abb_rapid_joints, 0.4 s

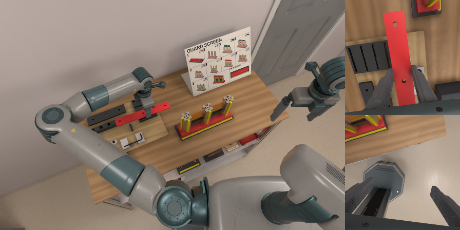R joints 108 47 -75 136 -60 100 -87, 380 -203 378, 0 0 -100, 0 -100 0, 128. L joints 110 62 -118 116 -87 80 -15, 517 387 184, -3 6 -100, -91 -41 0, 39. Torso joints 791. Base. Camera 24 229 1084, 46 3 -89, 1 -100 -3
T_ROB_R: MoveAbsJ [108.2,47.4,-74.5,135.9,-60.2,100.2,-86.8], vmax, fine, tool0;
T_ROB_R: g_MoveTo 128.0;
T_ROB_L: MoveAbsJ [110.0,62.1,-118.2,115.8,-87.4,80.4,-14.7], vmax, fine, tool0;
T_ROB_L: g_MoveTo 39.1;
Set_torso [790.9];
Set_base [0.0,0.0,0.0];

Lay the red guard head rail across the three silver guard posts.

T_ROB_R: MoveAbsJ [108.3,47.4,-74.5,136.0,-60.1,100.2,-86.8], vmax, fine, tool0;
T_ROB_L: MoveAbsJ [109.3,50.2,-114.4,118.0,-83.8,78.6,-1.7], vmax, fine, tool0;
T_ROB_L: g_MoveTo 0.1;
Set_base [-0.1,0.0,0.0];
